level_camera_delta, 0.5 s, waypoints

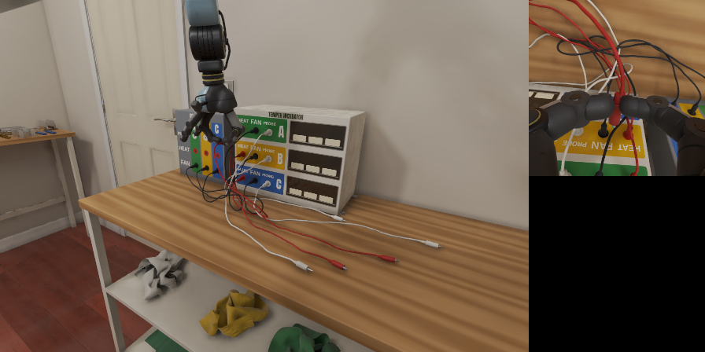R -124 175 786, 8 98 16, -89 0 46, 4, tips 0 -15 156, 30 126 155, 0 12 159, -30 125 156. Camera 1222, 1 33 94, 100 -3 0

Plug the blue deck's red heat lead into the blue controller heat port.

R407546601500500500496t500519488i500500500m500470478r500500500
